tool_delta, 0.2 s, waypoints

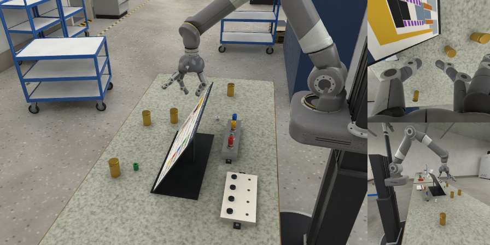R 25 653 1298, 0 100 0, -92 0 39, 33, tips 0 -29 176, 30 125 157, 0 27 178, -30 124 157. Base. Camera 854, -1 54 84, 100 2 0

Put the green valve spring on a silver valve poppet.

R542530505499500504501t500499500i500499500m500500500r500500500 B500500500
